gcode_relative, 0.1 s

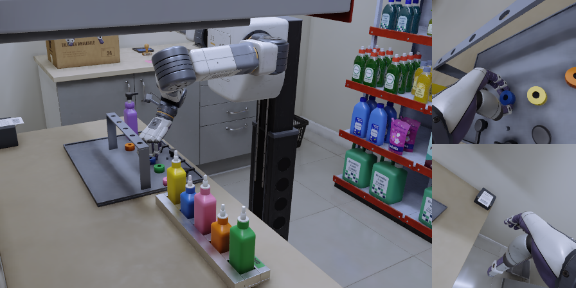R 491 -434 325, 0 0 -100, 100 0 0, 96, tips 15 -12 123, 21 106 124, 4 106 125, -13 107 122, -28 104 102. L 406 65 25, 0 0 -100, -88 -47 0, 26, tips 15 -25 125, 24 -67 126, 6 -65 125, -10 -41 66, -21 -39 59. Base. Camera 792 1346 640, -40 -83 -39, -90 43 1

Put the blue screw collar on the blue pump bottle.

T2 G91 G1 X-0.4 Y-0.2 Z0.7 A0.0 B0.0 C0.0 S8.5
T2 M100 (thumb) 0.1 -1.2 -0.7
